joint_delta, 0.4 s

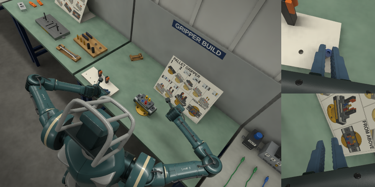R joints 94 59 -96 117 53 -68 1, 542 -244 175, 66 -2 -75, 68 -41 61, 14. L joints 91 64 -118 115 -149 35 68, 518 246 53, 68 -22 -70, -31 -95 0, 11. Torso joints 461. Base. Camera -185 -212 1253, 55 17 -82, 44 -89 11

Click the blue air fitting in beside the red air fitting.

R497500499499497503501500 L608445523552628607484489 T502 B500500500
